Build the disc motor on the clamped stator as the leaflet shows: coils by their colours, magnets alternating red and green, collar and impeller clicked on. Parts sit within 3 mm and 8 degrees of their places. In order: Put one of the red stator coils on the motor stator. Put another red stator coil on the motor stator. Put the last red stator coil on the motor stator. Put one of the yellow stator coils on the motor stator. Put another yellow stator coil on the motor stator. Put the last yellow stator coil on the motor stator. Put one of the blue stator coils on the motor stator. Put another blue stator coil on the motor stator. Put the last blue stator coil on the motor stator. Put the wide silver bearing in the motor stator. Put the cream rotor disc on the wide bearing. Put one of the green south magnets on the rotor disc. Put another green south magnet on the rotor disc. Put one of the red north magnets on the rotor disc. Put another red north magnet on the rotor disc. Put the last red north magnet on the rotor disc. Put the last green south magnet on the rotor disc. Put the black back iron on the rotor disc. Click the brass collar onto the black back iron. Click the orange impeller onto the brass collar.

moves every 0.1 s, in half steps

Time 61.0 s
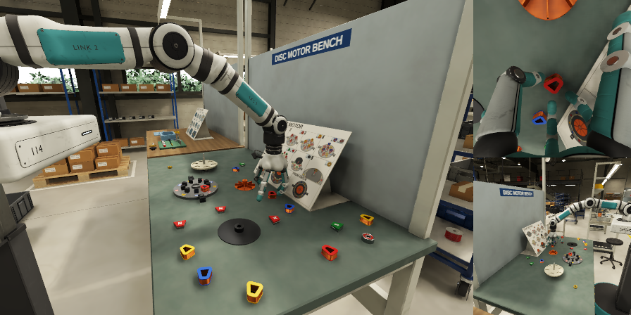C516 R535592443500600500597500477047t500468646i612463629m519526647r482525646l387463629e460475397

R500528498500498500500t500509500m494492500r506492500
R500510498t500511500m494491500r506492500
Rt500502499m498497499r502498499
Rt500499500m499499500r500499500
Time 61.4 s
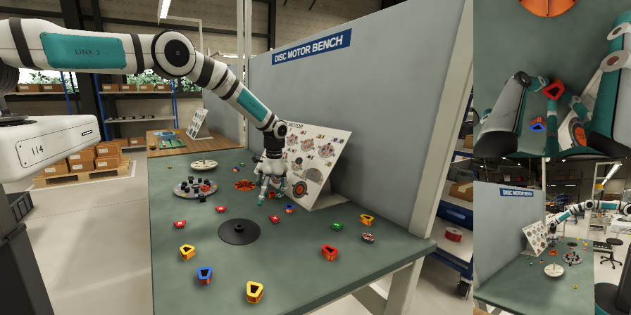C516 R535595443500600500597500477030t500477646i612463629m514519646r487519646l387463629e461479397

Rt500499500m499500500r501498500
Rt500504499i499501501m497497499r502497499l501501501
Rt500510496i496502504m495493496r505494496l504502504
Rt500501501i501500499m499498500r501499500l499500499
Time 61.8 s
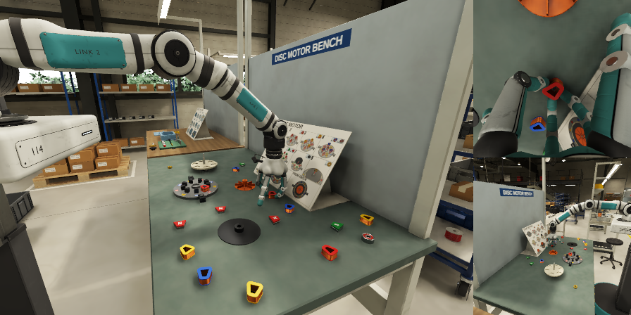C516 R535595443500600500597500477026t500478645i611464631m512517646r488517645l389464631e461479397

R498494498t500501500i500500499m498497499r502498500l500500499
R498490498t500506497i498500501m496494497r504495498l502500501
R498482498t500512493i494502505m493491494r506491494l506502505
R498472498t500511494i494502505r506492495l506502505
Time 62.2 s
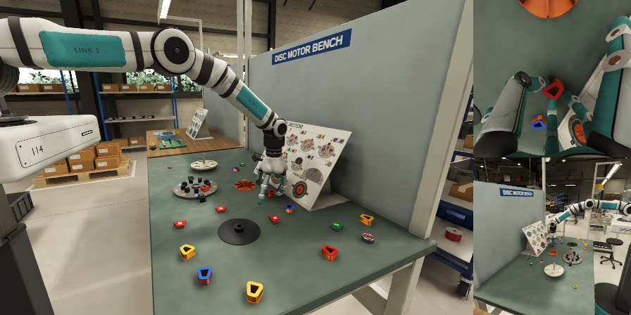C516 R535593443500600500597500477025t500479645i608465633m512517646r488516646l392465633e460477397

R493464497500494500500t500511494i494502505m493491494r506491495l506502505
R484462499500484500500t500511495i494502505m493491495l506502505
R466464502500466500500i494502504l506502504
R444474504500446500500i494502504l506502504
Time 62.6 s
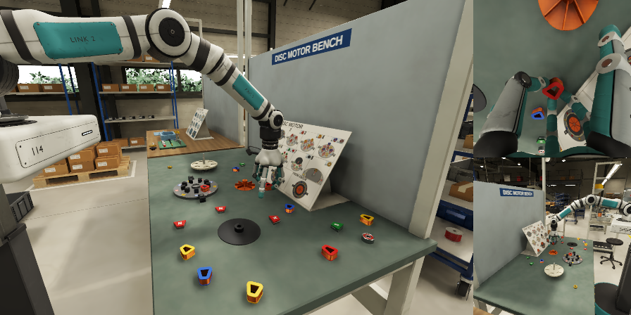C516 R530586444500600500600500496025t500479646i600467639m512517646r488516646l400467639e459468397

R428492505500432500500i494502504l506502504
R422508506500426502500i493502504r506492495l507502504
R432524508500438502500i493502504l507502504
R451534509500454500500
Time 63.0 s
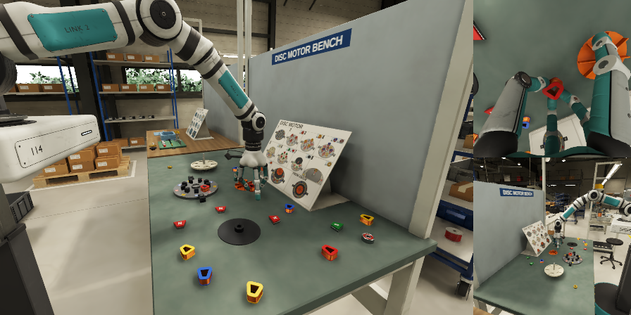C516 R515589446500600500590500544025t500479646i593470643m512516646r488516646l407470643e453458400

R473532507500472500500i495502502l505502502
R488524502500488500500
R496514499500496500500
R497508496
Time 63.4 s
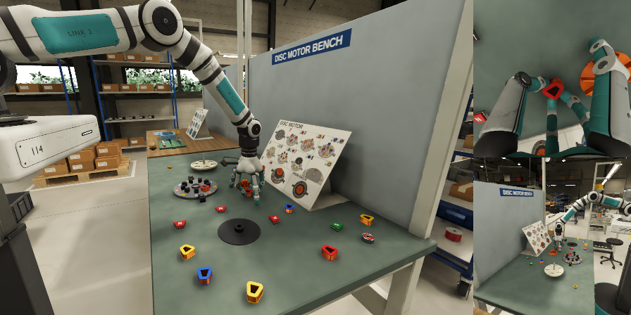C516 R513594447500600500585500553025t500479646i589471645m512516646r488516646l411471645e453461402

R499502496
R500502498
R498500498
hold
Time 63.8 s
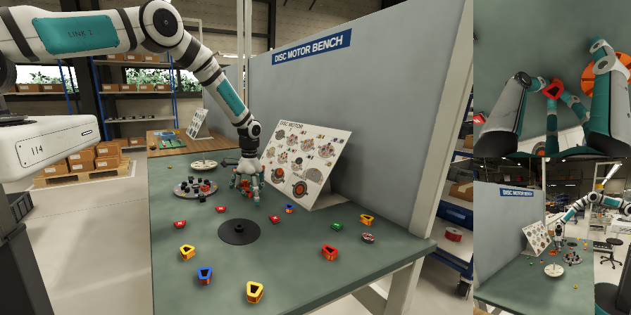C516 R513595447500600500585500553025t500479646i589471645m512517646r488516646l411471645e453462402

hold
hold
Rt500506497m496496498r503496498
R500496498t500499500m500499500r500499500
Rm500501500r500501500
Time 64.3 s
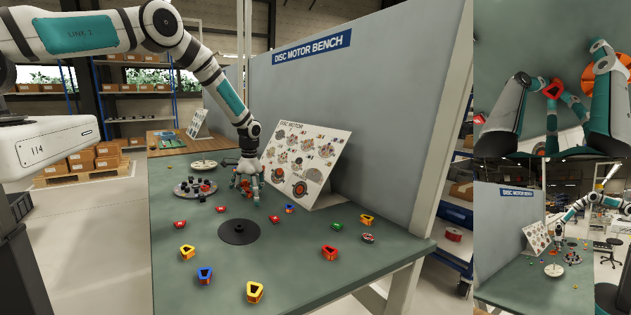C516 R513595447500600500585500552027t500477646i589471645m513517647r488516646l411471645e453462402

Rm500501500r500501500
Rt500500499m500501499r500501499
Rt500499500i502499499m501501500r499501500l498499499
Rt500495500i503499499m504505500r496505500l497499499
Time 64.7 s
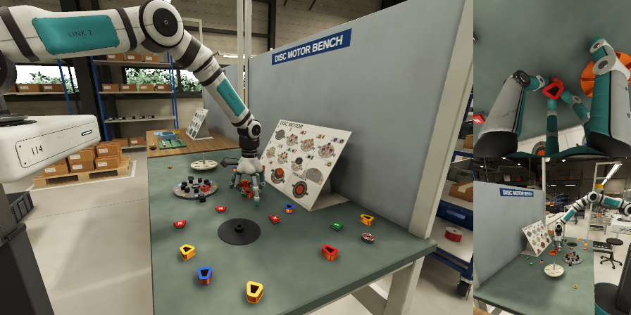C516 R513595447500600500585500552030t500476646i589471645m513519646r487518646l411471645e453462402

R497494496t500491500i513496493m506508500r494508500l487496493
R497484496t500492500i516495491r494508500l484495491
R498474498i515495490l485495490
R500468498500506500500t500498501i511496491r498503501l489496491
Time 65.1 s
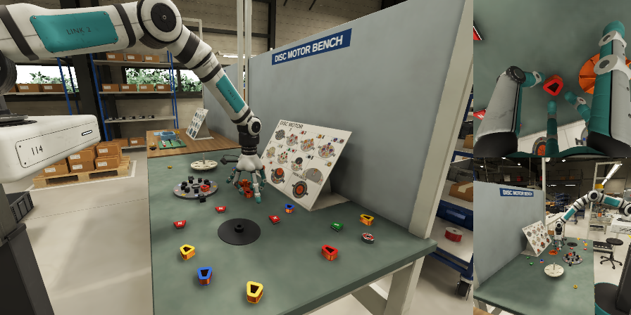C516 R513591446500600500585500552048t500468646i606466635m519526646r481526646l394466635e453459402

R498468498500516500500i505498496l495498496
R498470498500538500500i503499497l497499497
R498472498500562500500i504499497l496499497
R500476498502582500500i504499496l496499496
